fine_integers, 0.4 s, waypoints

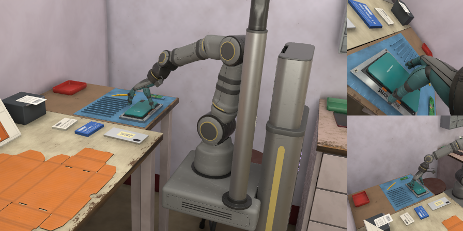R 392 -119 36, 1 -4 -100, 100 3 1, 81, tips 13 -11 103, 18 89 104, 4 89 105. Base. Camera -214 1134 581, 32 -86 -39, -93 -36 3
39179,-11875,3607,21689,22279,-276,8060,1280,-1068,10307,1756,8923,10417,375,8946,10537,0,0,0

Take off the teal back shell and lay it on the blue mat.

39168,-11900,2138,21593,22367,-266,8060,1276,-1052,10312,1750,8938,10423,375,8943,10535,5,-16,0
